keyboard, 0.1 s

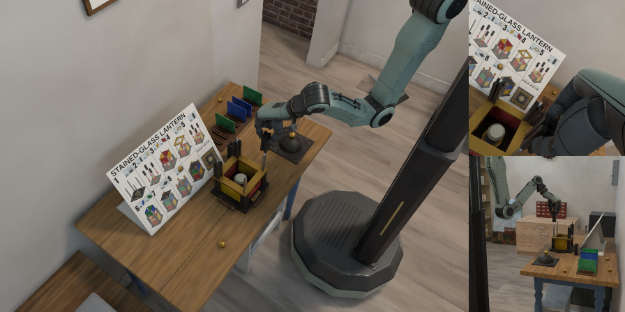R 113 990 850, -7 100 -6, -80 -2 60, 8, tips 20 36 149, 21 74 151, 9 54 75, -14 52 67. Base. Camera 1285, 0 79 61, 100 -1 0

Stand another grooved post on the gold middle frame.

> d1 x8
